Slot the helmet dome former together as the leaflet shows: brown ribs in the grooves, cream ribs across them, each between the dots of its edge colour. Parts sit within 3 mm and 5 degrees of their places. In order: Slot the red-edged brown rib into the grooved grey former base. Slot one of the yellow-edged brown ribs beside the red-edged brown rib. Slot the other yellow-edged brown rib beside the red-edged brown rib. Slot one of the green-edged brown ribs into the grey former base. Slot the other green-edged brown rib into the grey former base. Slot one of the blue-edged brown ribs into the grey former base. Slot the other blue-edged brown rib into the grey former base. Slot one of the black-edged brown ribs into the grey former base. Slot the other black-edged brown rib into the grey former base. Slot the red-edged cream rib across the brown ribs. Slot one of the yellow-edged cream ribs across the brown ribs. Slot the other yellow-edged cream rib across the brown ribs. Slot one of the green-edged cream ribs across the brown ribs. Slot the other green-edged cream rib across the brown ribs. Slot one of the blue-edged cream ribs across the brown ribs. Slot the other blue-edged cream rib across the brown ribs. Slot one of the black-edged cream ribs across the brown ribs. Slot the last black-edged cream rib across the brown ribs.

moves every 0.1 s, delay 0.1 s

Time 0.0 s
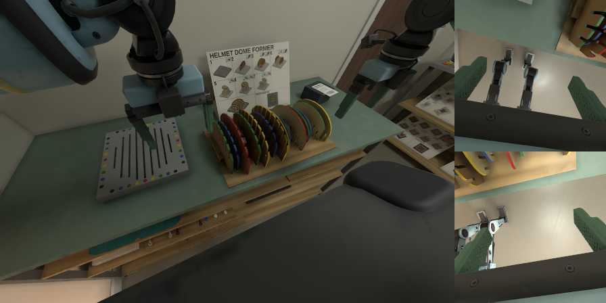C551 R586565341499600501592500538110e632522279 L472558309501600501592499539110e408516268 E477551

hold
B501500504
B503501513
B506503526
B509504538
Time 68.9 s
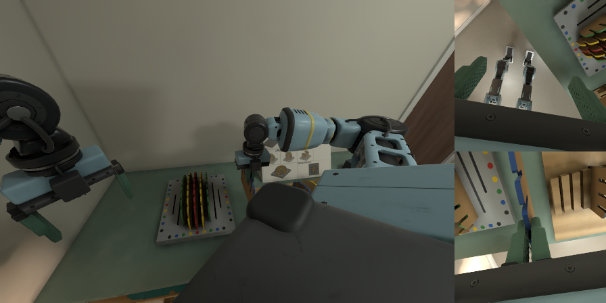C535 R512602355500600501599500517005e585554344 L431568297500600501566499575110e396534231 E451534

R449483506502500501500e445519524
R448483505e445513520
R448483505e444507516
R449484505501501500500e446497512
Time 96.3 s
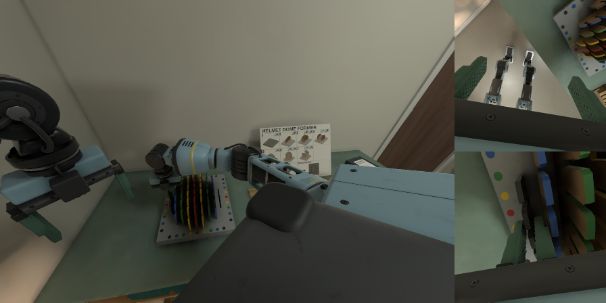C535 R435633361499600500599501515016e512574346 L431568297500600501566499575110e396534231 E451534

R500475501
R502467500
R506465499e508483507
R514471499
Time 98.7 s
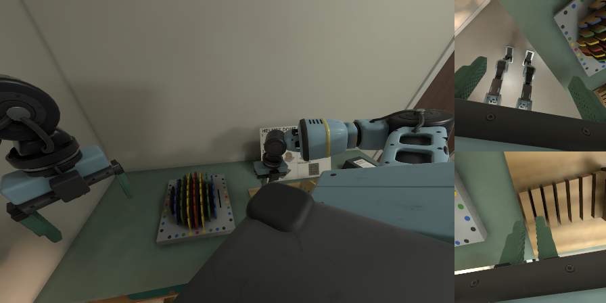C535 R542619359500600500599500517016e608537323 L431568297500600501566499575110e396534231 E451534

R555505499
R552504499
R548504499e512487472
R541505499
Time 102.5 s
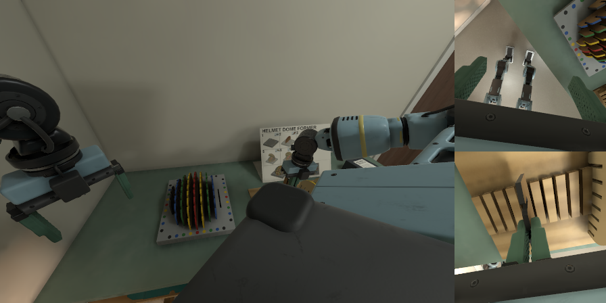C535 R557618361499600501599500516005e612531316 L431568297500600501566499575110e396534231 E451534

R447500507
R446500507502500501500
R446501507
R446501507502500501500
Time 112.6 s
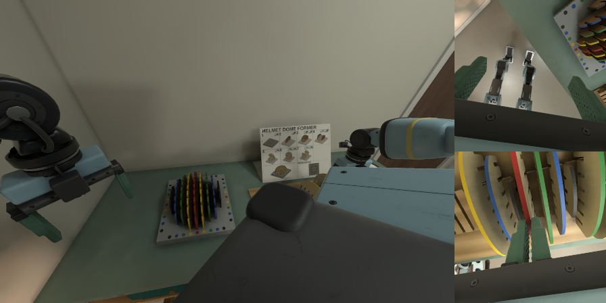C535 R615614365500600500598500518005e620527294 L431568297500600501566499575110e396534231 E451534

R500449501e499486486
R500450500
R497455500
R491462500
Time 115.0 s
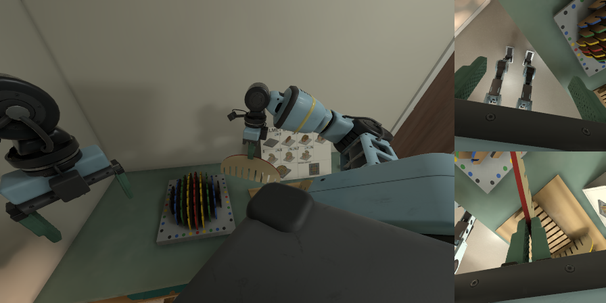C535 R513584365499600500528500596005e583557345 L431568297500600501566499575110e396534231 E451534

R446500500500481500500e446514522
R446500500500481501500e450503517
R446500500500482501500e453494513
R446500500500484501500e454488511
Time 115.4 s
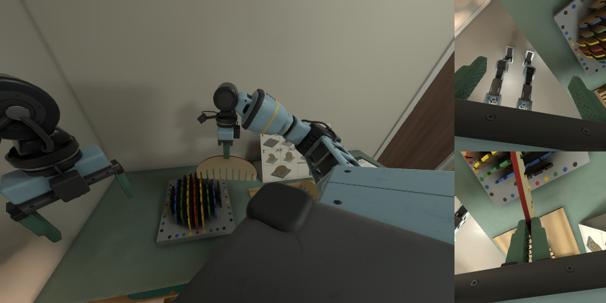C535 R490584366499600499500501600005e560559354 L431568298500600501566499575110e396534231 E451534

R446501500501486501500e455485508
R451501500501491501500e459484505
R457500501500495501500e464483502
R466504501e472488500
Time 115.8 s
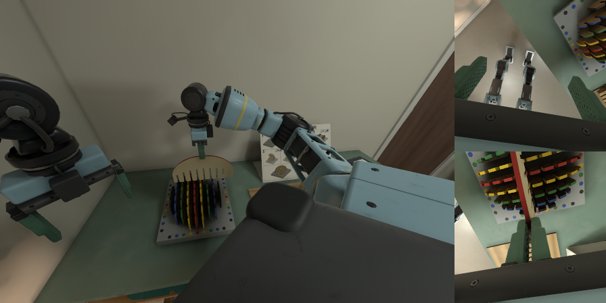C535 R469584366500600500485500599005e542552356 L431568297500600501566499575110e397534231 E451534

R475505500e479494499
R486507500
R494507500
hold
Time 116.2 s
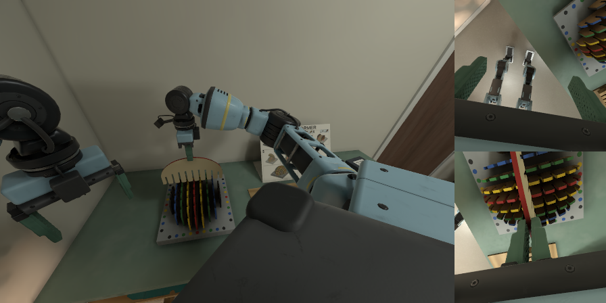C535 R461586366499600500485500599005e536552356 L431568298500600501566499575110e396534231 E451534

R500501500
hold
hold
R500503500501499499500
R501507499
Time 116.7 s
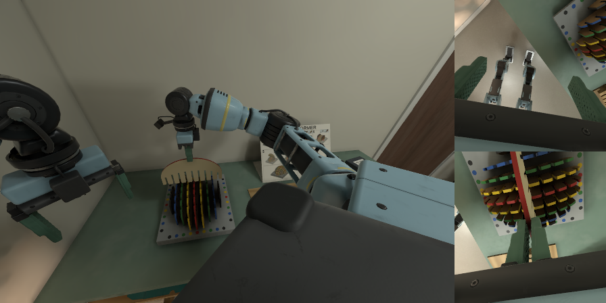C535 R461588366500600501484499599005e536552356 L431568298500600501566499575110e396534231 E451534

R500508499
R500508500
R500513500
R501519500
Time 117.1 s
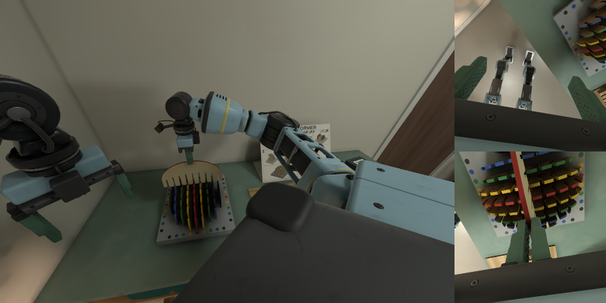C535 R461591366500600501484499599005e536554356 L431568298500600501566499575110e396534231 E451534

R500524500
R500526500
R500527500
R500527500
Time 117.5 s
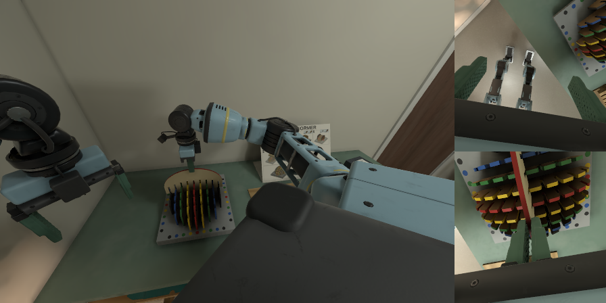C535 R461602366500600501484499599005e537559355 L431568298500600501566499575110e396534231 E451534

R500527500
R500527500
R500521500
R500515500
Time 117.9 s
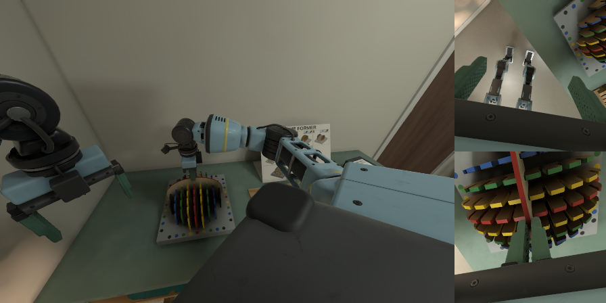C535 R461613366500600500484499599005e538563355 L431568297500600501566499575110e396534231 E451534

R500509500
R500506500
R500504500
R500503500
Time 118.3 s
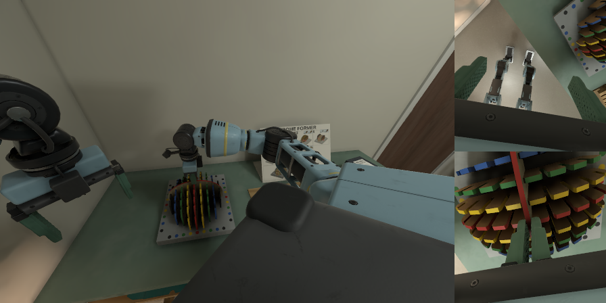C535 R461617366500600501484499599005e538565355 L431568298500600501566499575110e396534231 E451534

hold
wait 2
R500500500500500500510
R500500500500500500508
hold
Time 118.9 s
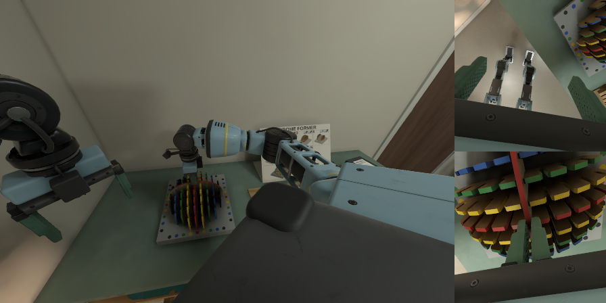C535 R461617366500600501484499599013e538565355 L431568298500600501566499575110e396534231 E451534

hold
hold
R500496500e501495501
R501490500
R504482500500500500503
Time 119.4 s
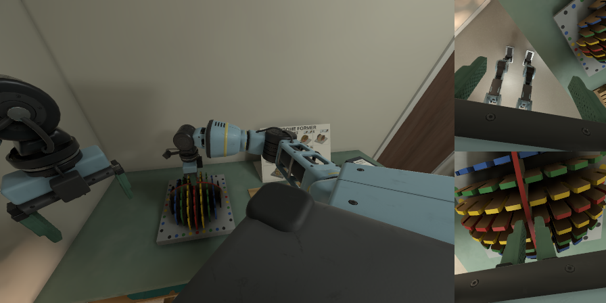C535 R461616366500600501484499599013e538563355 L431568297500600501566499575110e396534231 E451534

R510478499
R519481499
R528489499499502500500
R539497499499505500500
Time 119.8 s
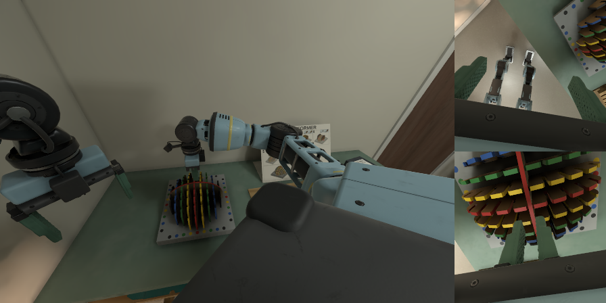C535 R467608365500600501484499599016e546560355 L431568297500600501566499575110e396534231 E451534

R547502499500509500500
R549503498500514500500
R549504498500517500500
R548504498499518500500
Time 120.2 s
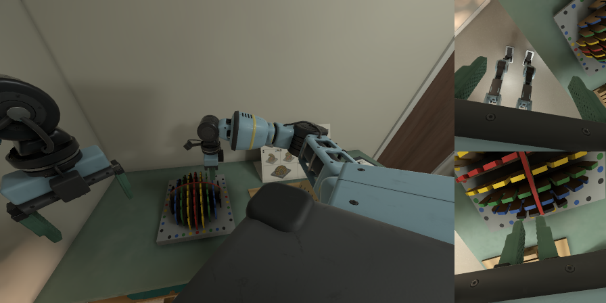C535 R486608365499600501500499600016e566558352 L431568297500600501566499575110e396534231 E451534

R547504498499519499500
R546503498500519499500
R546503499500519500500
R547503499500519500500
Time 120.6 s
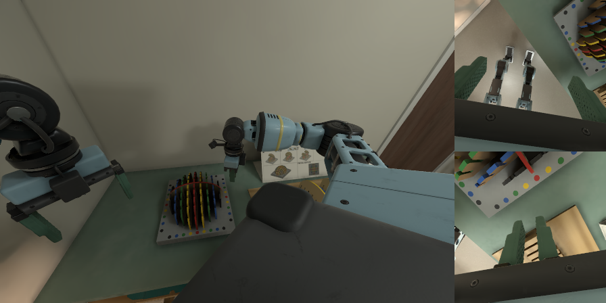C535 R507610364500600501528499596016e585554345 L431568297500600501566499575110e396534231 E451534

R547504498499519500500
R547504498499519500500
R546503498500518500500
R547503498500519499500e532485469
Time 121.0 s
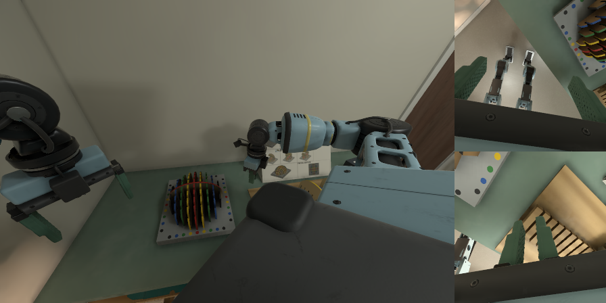C535 R529612363499600501557500582016e600545333 L431568297500600501566499575110e396534231 E451534

R547504498500519499500
R546504499500519500500
R547503499500519500500
R546503498500518500500
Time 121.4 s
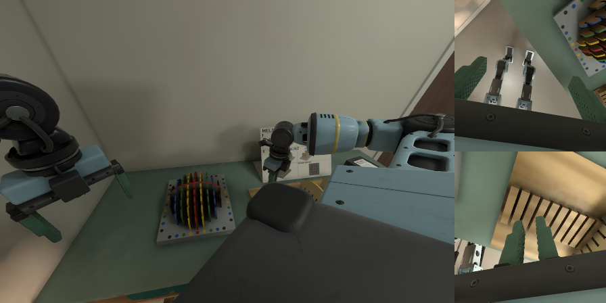C535 R547613363500600501575500566016e611539319 L431568297500600501566499575110e396534231 E451534

R547503498500518500500e517489469
R547503499500519500500e515492471
R547504499500519500500e512492472
R547504498500519499500e510492474
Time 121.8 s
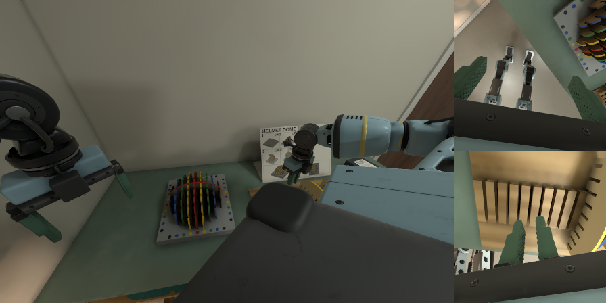C535 R567615362500600501591500542016e617535306 L431568298500600501566499575110e396534231 E451534

R547504498500518499500
R546503499500514500500
R542505499500509500500
R534506499500505500500
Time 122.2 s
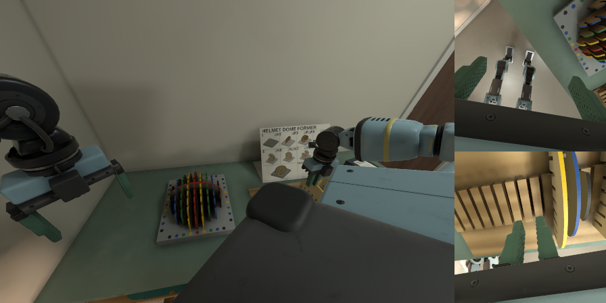C535 R587617361500600500598500520016e620532297 L431568297500600501566499575110e396534231 E451534

R525508499
R514509500
R505508500
R501504500
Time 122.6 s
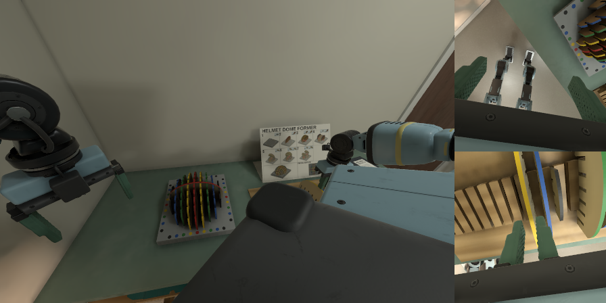C535 R596620361500600500598500517016e621532295 L431568297500600501566499575110e396534231 E451534

hold
R500500500
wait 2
R500502500
R499505500
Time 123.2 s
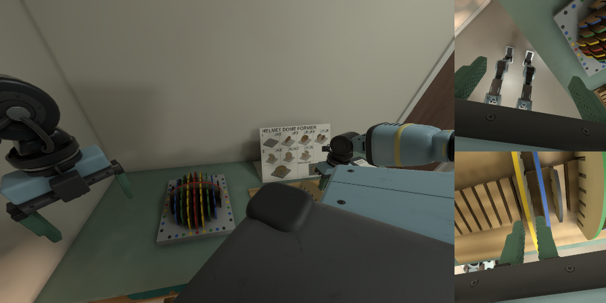C535 R596621361500600500598500518016e621532296 L431568297500600501566499575110e396534231 E451534

R499508500e500505502
R500510501e500506503
R500509500500501500500
R500506500
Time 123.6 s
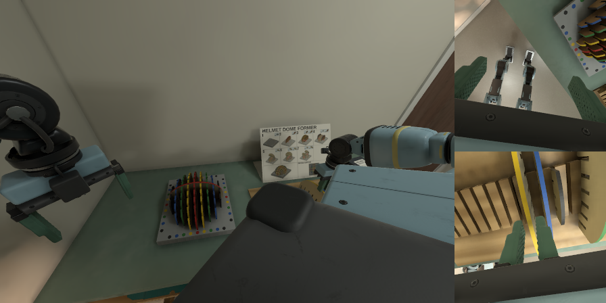C535 R596624361500600500598500517016e621534297 L431568297500600501566499575110e396534231 E451534

hold
hold
R500500500500500500484
hold
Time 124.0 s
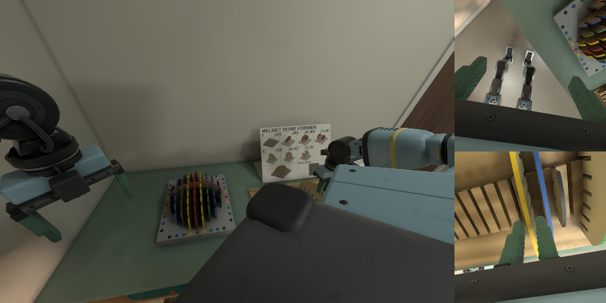C535 R596625361500600500599500517016e621534297 L431568297500600501566499575110e396534231 E451534

hold
hold
R500499500
R500495500
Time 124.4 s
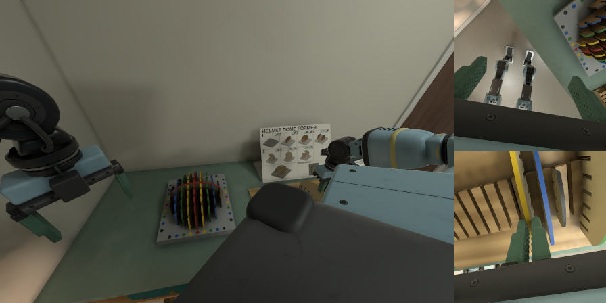C535 R596625361500600500599500517005e621534297 L431568297500600501566499575110e396534231 E451534

R500489500
R500479500
R500469500
R500459500e502491487
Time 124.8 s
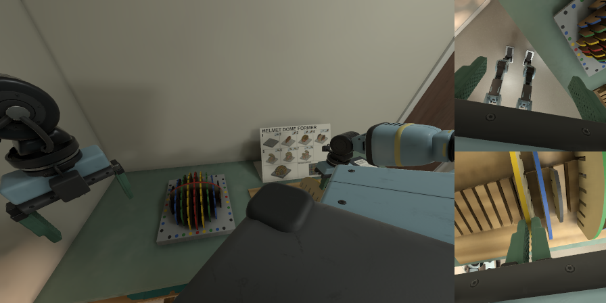C535 R596614361500600500599500517005e621531294 L431568297500600501566499575110e396534231 E451534

R499452500e502491487
R499450501e500489489
R499453500e498489492
R495459500e498491495
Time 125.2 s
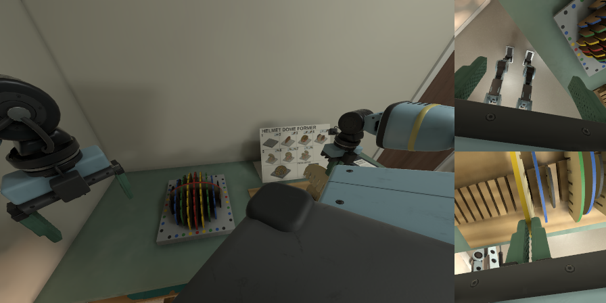C535 R596594361500600500599500517005e621527289 L431568297500600501566499575110e397534231 E451534

R490466500
R481477500500498500500
R471486500500496500500
R460493500500492500500
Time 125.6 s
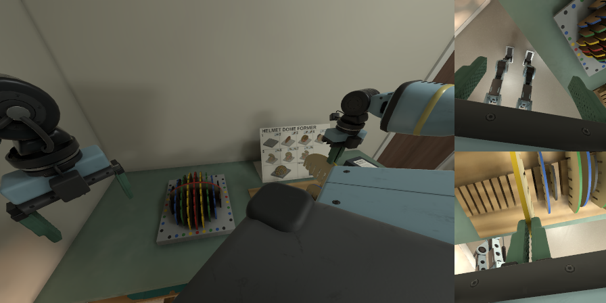C535 R588585361500600500598500520005e620524291 L431568297500600501566499575110e396534231 E451534

R454498499500488500500
R452500499500484500500
R453500499500482500500
R455500499500481501500e492510529
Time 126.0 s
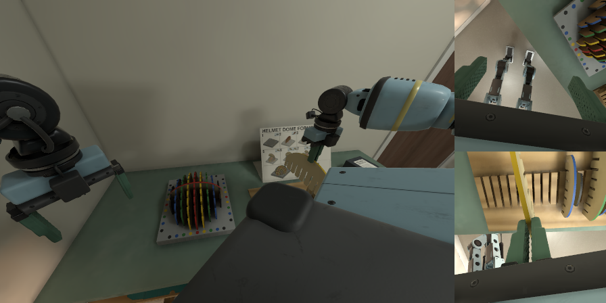C535 R568584361501600501591499540005e617525301 L431568297500600501566499575110e396534231 E451534

R455501499500481501500e490513532
R455500499500481500500e487513534
R454500499500482500500e483514536
R454500499499482500500e480518538
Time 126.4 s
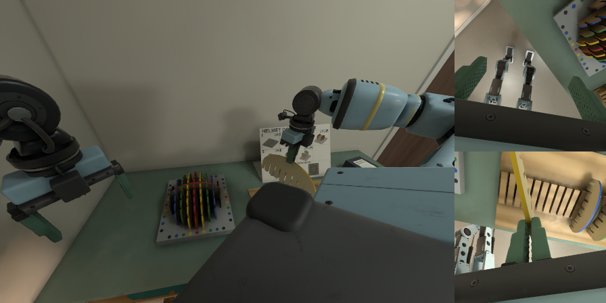C535 R549585360501600501577499564005e612531315 L431569297500600501566499575110e396534231 E451534

R454500499500481500500
R455500499500481501500
R455501499500481501500
R454500499500481500500
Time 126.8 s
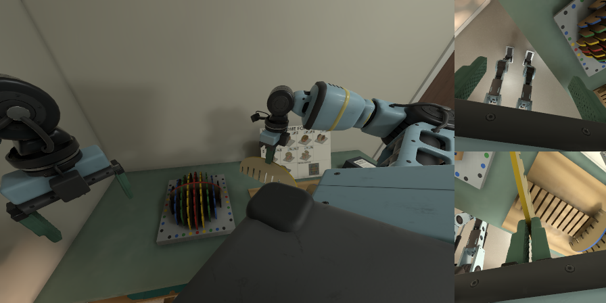C535 R529585360500600501556500583005e601541332 L431568297500600501566499575110e396534231 E451534

R454500499500481500500
R454500499500481500500
R454500499500481500500
R455500499500482500500e452523523
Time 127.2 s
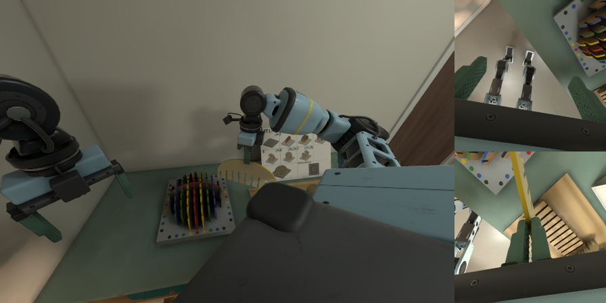C535 R509584359500600500530500595005e581555346 L431568297500600501566499575110e396534231 E451534

R454501499500482500500e454511519
R454500499500481501500e458500515
R454500498500481501500e460493512
R453500498501482501500e459488510
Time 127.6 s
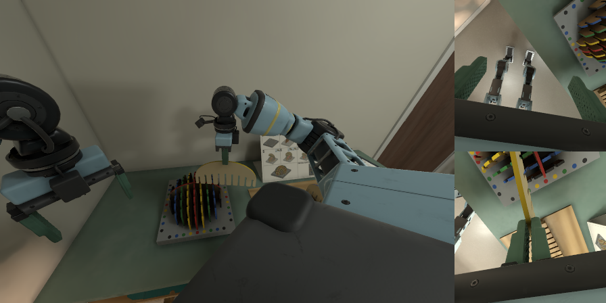C535 R490585359500600500503500600005e562557353 L431568297500600501566499575110e396534231 E451534

R451501499501484500500e457486508
R453501499500489500500e458488506
R458500499500494501500e463488503
R467503499e471494501
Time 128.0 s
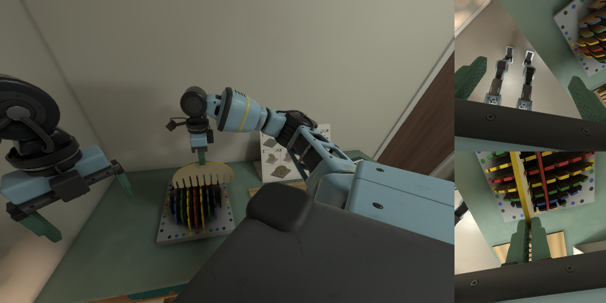C535 R468585358500600500485500599005e545551356 L431568297500600501566499575110e397534231 E451534

R475503500e477498499
R486507499500500500500e487502499
R493507500
R498505500
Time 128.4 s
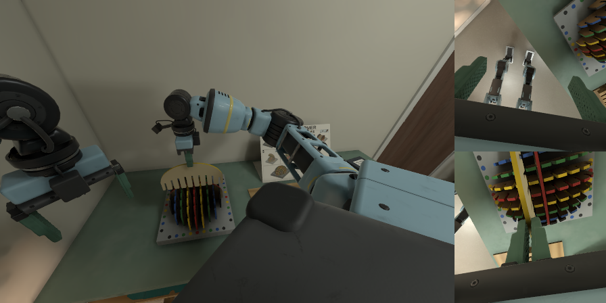C535 R462587358500600500485500599005e538551356 L431568298500600501566499575110e396534231 E451534

hold
hold
hold
R501503500
R501506501
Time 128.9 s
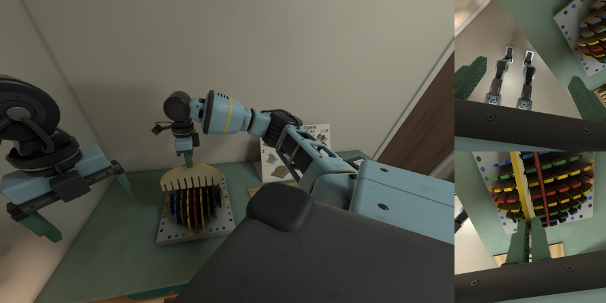C535 R462588358500600501485499599005e538552356 L431568298500600501566499575110e396534231 E451534

R501508501
R500509500
R500513499
R500518500
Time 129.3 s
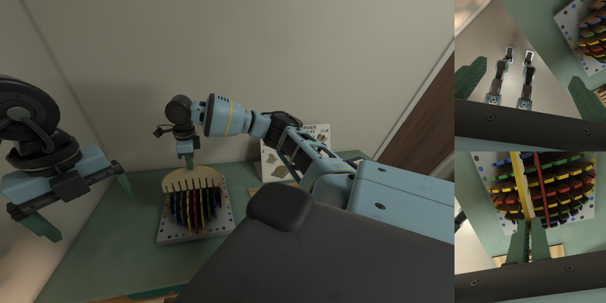C535 R462592358500600500485500599005e538553356 L431568297500600501566499575110e396534231 E451534

R500523500
R500527500
R500527500
R500527500
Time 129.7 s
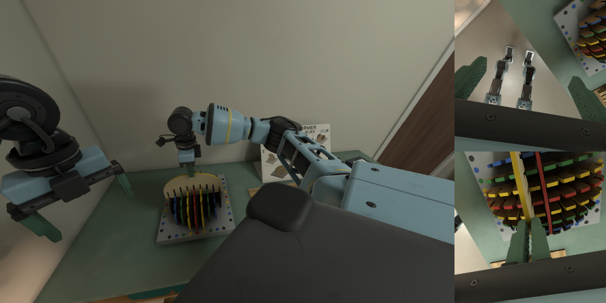C535 R462602358500600500485500599005e539558356 L431568297500600501566499575110e396534231 E451534

R500527500
R501526500
R500520500
R500513500e501502500
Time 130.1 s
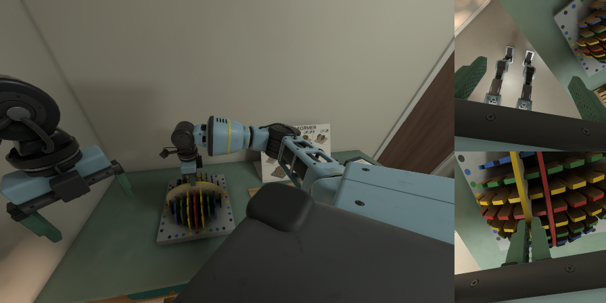C535 R462614358500600500485499599005e540563355 L431568297500600501566499575110e396534231 E451534

R500507500
R500504500
R500503500
R500503500
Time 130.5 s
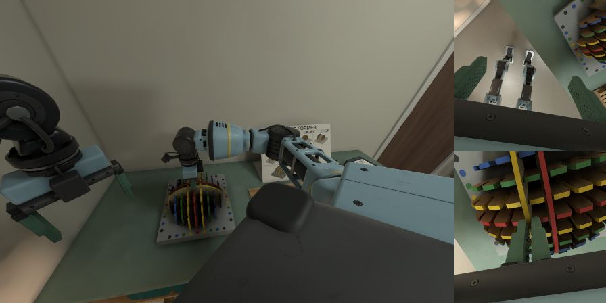C535 R462616358500600501485499599005e540563355 L431568297500600501566499575110e396534231 E451534

hold
hold
hold
R500500500500500500510
R500500500500500500508
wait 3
